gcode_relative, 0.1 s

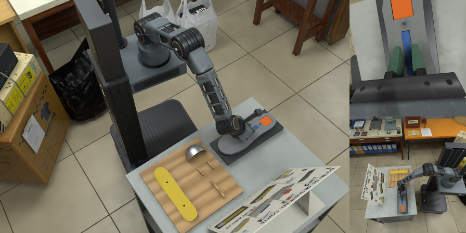R 262 -520 64, 67 9 -74, 12 -99 -1, 18. Base. Camera -309 -1136 1301, 21 54 -81, 90 -43 -5

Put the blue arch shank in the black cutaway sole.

G91 G1 X0.0 Y0.0 Z0.0 A0.0 B0.0 C0.0 S29.7
